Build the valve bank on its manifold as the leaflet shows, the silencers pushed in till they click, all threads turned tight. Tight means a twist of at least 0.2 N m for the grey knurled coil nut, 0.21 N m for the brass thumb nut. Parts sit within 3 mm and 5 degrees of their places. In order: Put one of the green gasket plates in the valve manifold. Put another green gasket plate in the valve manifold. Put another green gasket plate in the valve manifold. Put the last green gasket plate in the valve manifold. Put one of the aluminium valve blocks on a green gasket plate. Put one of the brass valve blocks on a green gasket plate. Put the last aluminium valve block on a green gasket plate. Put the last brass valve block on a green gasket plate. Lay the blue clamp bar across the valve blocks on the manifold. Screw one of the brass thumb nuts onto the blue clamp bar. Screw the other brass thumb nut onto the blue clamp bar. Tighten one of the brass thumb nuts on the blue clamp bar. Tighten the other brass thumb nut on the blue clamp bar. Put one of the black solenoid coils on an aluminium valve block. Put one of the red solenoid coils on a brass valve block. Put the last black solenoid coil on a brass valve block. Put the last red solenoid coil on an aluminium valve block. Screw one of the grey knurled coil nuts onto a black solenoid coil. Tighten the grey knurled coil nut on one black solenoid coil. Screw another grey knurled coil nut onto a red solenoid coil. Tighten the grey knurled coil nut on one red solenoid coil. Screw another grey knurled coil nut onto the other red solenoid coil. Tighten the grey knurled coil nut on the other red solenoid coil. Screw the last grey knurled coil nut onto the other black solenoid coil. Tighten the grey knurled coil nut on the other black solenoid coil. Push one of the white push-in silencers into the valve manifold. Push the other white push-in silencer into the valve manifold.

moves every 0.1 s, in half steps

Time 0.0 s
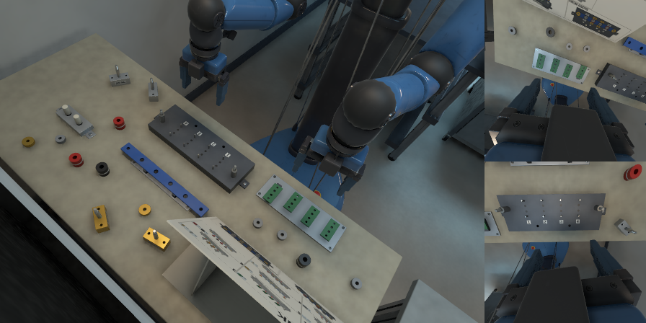C557 R496654399500600500413500549094e549616455 L561641332500600500413500549094e619606382

hold
B502496497
B507487489
B514475480
B520464471
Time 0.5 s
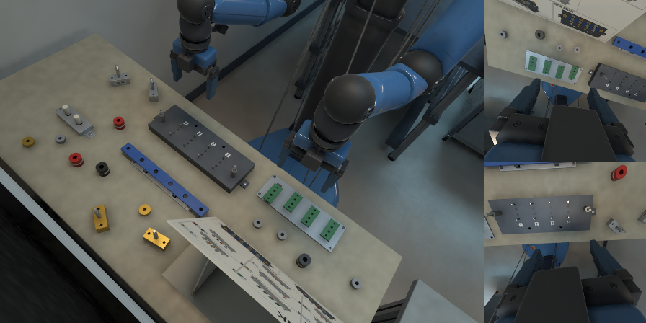C557 R487653404499600500415499552094e543616457 L549641334499600500415499553094e610606382

B525455463
B527449458
B528448457
B527450458
B524455462
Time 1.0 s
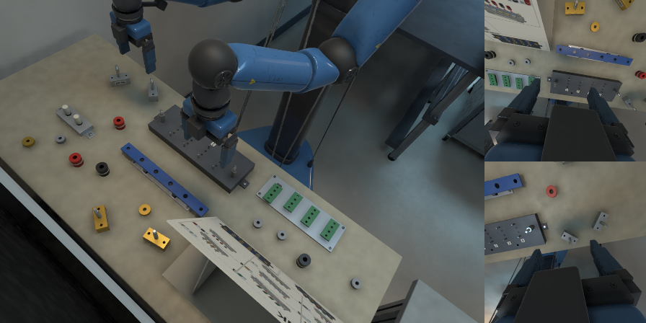C557 R447654427500600500424500565094e513616469 L497642348501600500424501565094e568606385

B520462469
B515473477
B509485487
hold
hold
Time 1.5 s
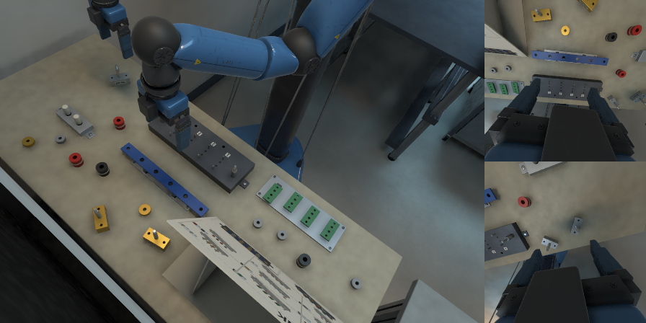C557 R434654437501600500428501570094e500616477 L479642356501600500428501570094e549606389

hold
hold
hold
hold
R496502502
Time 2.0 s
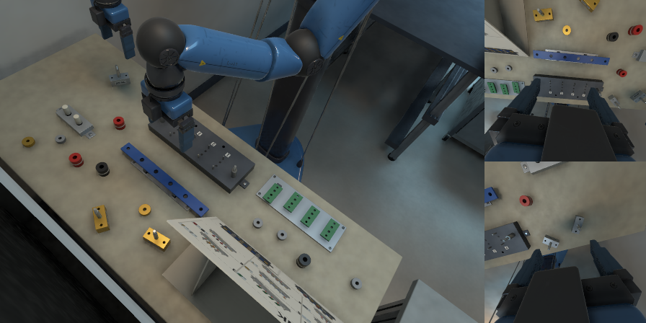C557 R435654436500600500428500570094e501616477 L480641355500600500428500570094e549606389

hold
hold
hold
L523506494500500500460
L545516488500498500460
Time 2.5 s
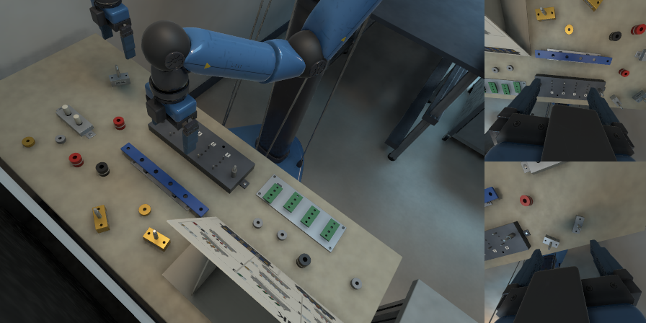C557 R435654436500600500428500569094e501616477 L484642354500600500428500569094e550607389

L570524480500498500460
L587530471500498500500
L597532468500498500460
L599532469500496500467
L599532471
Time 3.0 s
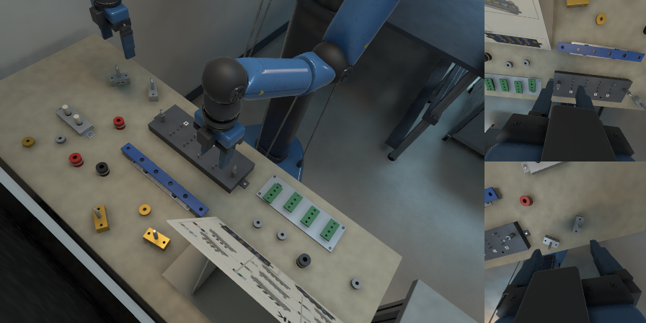C557 R435654436500600500428500570094e500616477 L506650347499600500426499568045e568614393

L597532470
L595534470500498498500
L595534470498496498500
L597532470498496500500
L597532470
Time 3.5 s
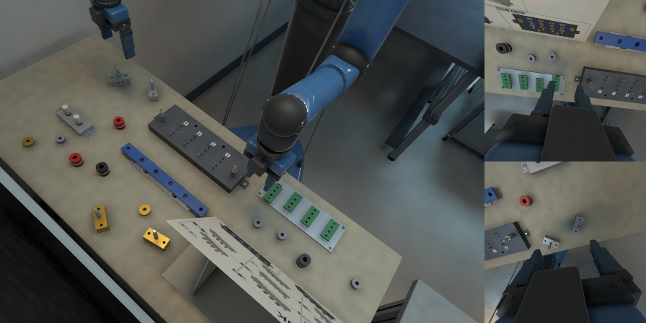C557 R435654436500600500428500570094e500616477 L535660338499600500425499566041e582616401

L597532468500496500500
L597532468
L595532468498498498500
L597534468498498498500
L597534470498496498500
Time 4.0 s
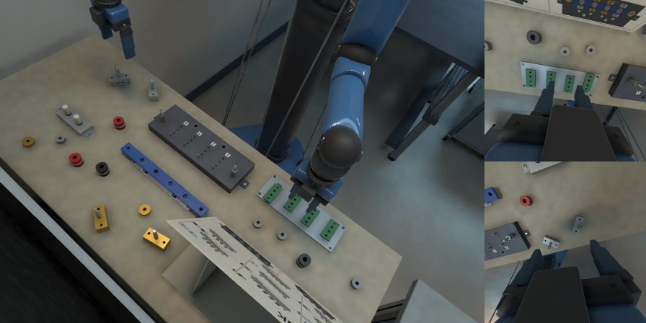C557 R435654436500600500428500570094e500616477 L562669330499600500423499564041e587617406

L597532468
L597534468500498498500
L591536470500498498500
L568544476498498498500
L544550484498498498500
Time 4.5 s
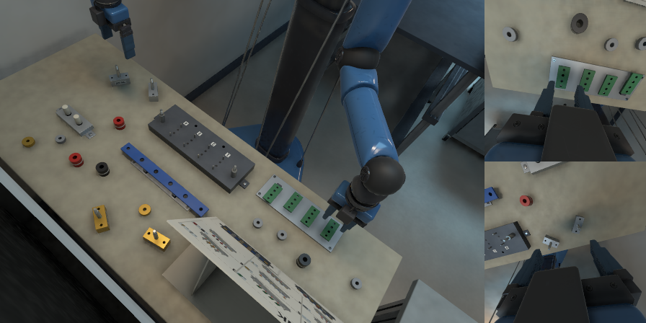C557 R435654436500600500428500570094e500616477 L585680323499600500422499562041e587617403

L523544492
L508532497
L500516500
hold
L500500500
hold
L500500500
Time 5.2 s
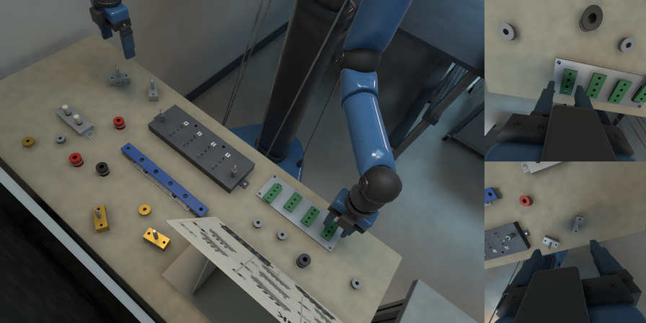C557 R435654436500600500428500570094e500616477 L587686323500600500421500562041e588617402

hold
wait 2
L494512501500502500500
L490526501
L492526499500502500500
L496518500
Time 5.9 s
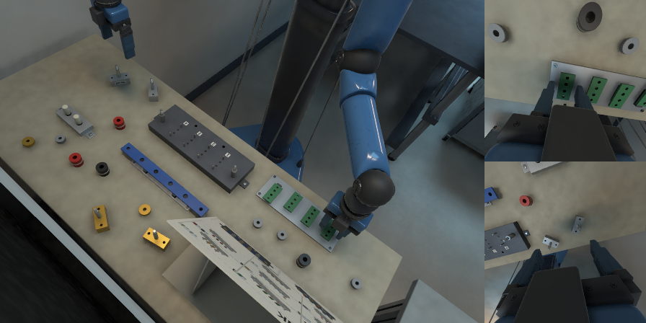C557 R435654436500600500428500570094e500616477 L585691323500600500422500563041e587617401

L500510502
hold
hold
L500498500500500500476
L500500500
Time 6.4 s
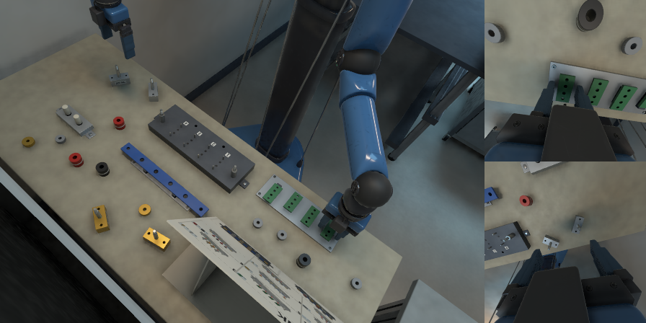C557 R435654436500600500428500570094e500616477 L585692323500600500422500563041e587617401

hold
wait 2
L500500500
hold
hold
L500478500
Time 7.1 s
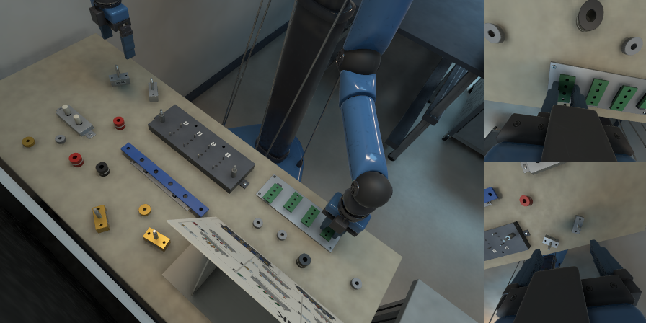C557 R435654436500600500428500570094e500616477 L585692323500600500422500563027e587617401

L496456502
L475444516
L449446532
L430462542
L417480549
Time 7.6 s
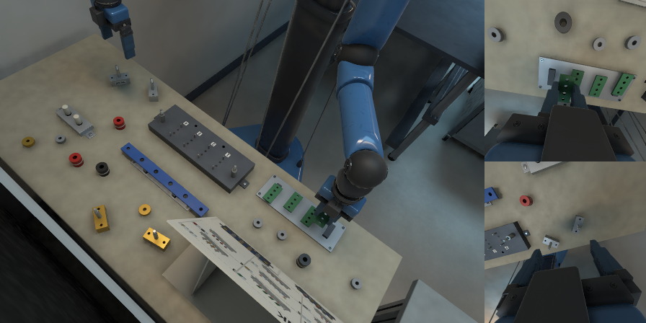C557 R435654436500600500428500570094e500616477 L575679328501600500422501563027e588617408

L413488553
L413488551
L413488551
L411488552
L411488552
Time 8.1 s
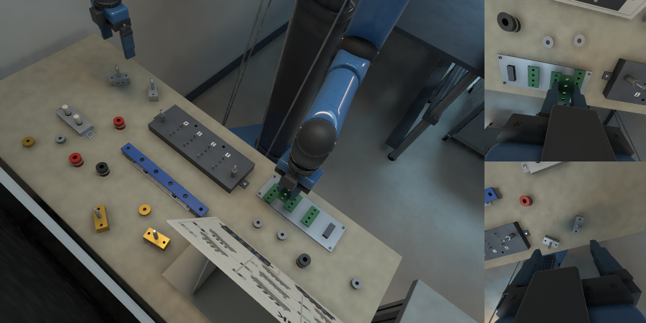C557 R435654436500600500428500570094e500616477 L554676341501600500422501563027e590617412

L411488552
L411488552
L411488552
L413488553
L413490551
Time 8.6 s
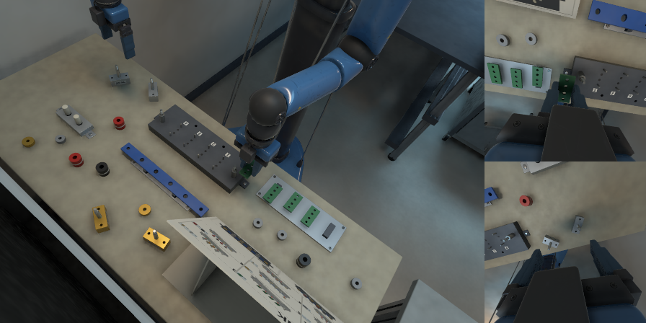C557 R435654436500600500428500570094e500616477 L527673356501600499422501563027e588617408

L418500547
L426512544
L447532531
L468546517
L487544507
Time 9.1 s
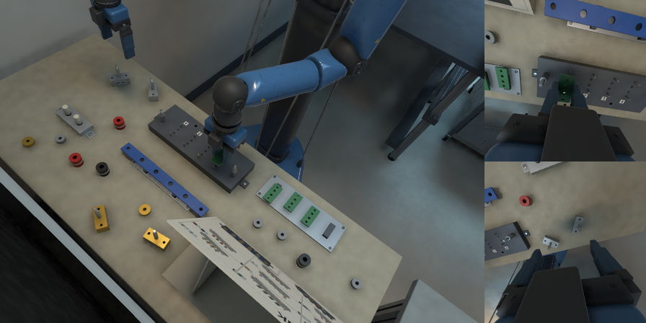C557 R435654436500600500428500570094e500616477 L511677366501600500422501563027e581617404

L496532502
L500516500
hold
hold
hold
hold
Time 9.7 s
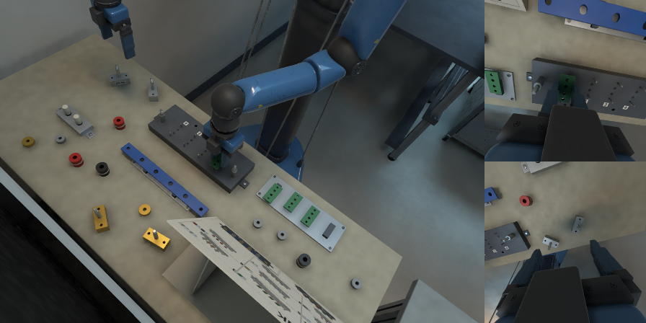C557 R435654436500600500428500570094e500616477 L510683366500600500422500563027e580617404

L498502504
L493506507
L495512506
L500514502
L500516500
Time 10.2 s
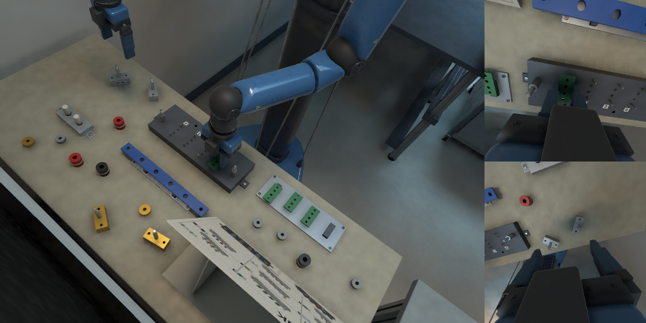C557 R435654436500600500428500570094e500616477 L509685367500600500422500563027e580617404

L500516500
L500516500
L500514500
L500508500
hold
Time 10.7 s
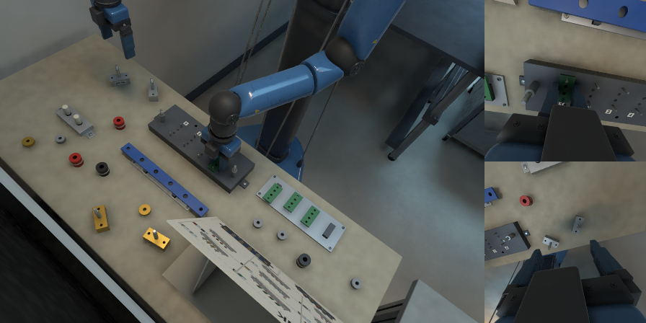C557 R435654436500600500428500570094e500616477 L509689367500600500422500563027e579616404

hold
L500500500500500500510
L500498500500500500509
hold
hold
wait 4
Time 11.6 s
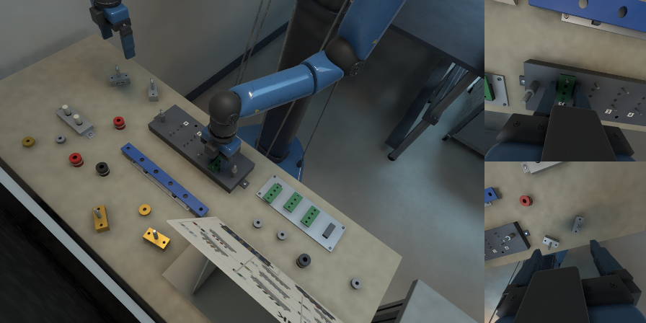C557 R435654436500600500428500570094e500616477 L509689367500600500422500563036e579616404

L502478500
L504454498
L515434493
L527424484500500500505
L553438470
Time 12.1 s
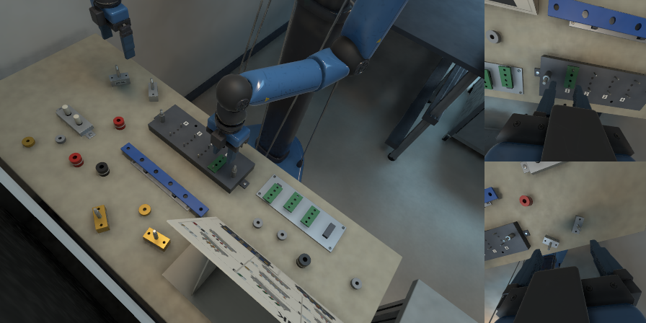C557 R435654436500600500428500570094e500616477 L513675365500600500422500563036e582617405

L574462458
L582488453
L587504451
L589512452500498498500
L587514451
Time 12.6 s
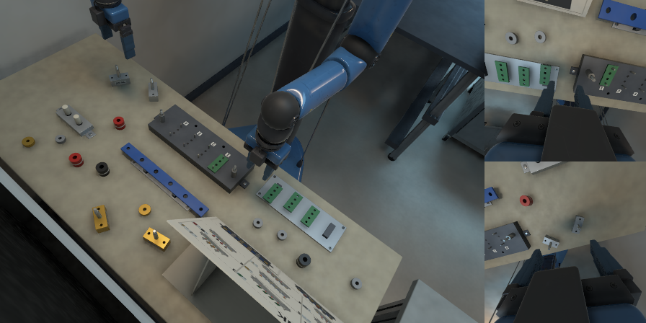C557 R435654436500600500428500570094e500616477 L537672352500600501422499562041e590617411

L587514451
L589514452
L589514452
L589516450
L587516449
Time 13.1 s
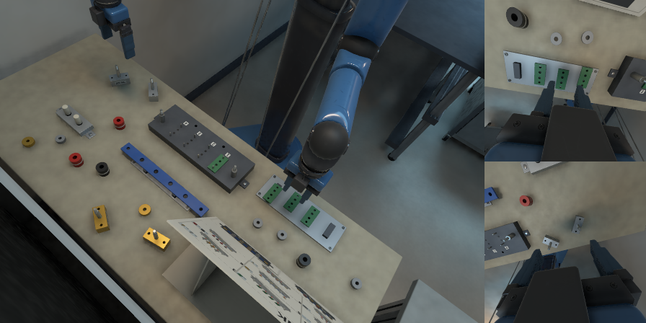C557 R435654436500600500428500570094e500616477 L561676339500600501422499562041e590617413

L580518453
L561532467
L538546479
L519542490
L506530497
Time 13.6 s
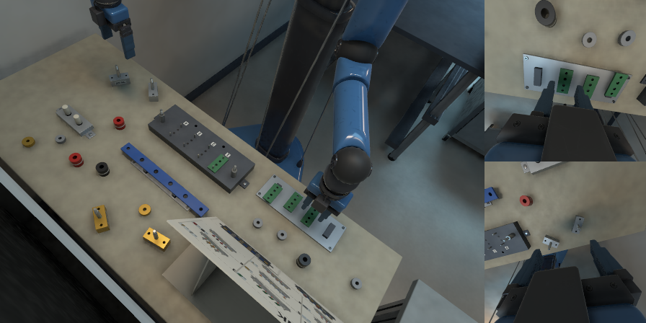C557 R435654436500600500428500570094e500616477 L573685332500600501422500562041e588617410

L502516500498498500500
hold
L500500502500500500500
L500498500
hold
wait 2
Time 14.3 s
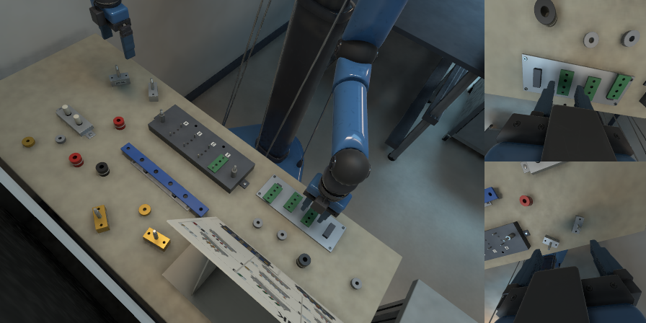C557 R435654436500600500428500570094e500616477 L573686332500600500421500562041e588617410

L500514498500502500500
L500526496
L500524498500502500500
L500518500
hold
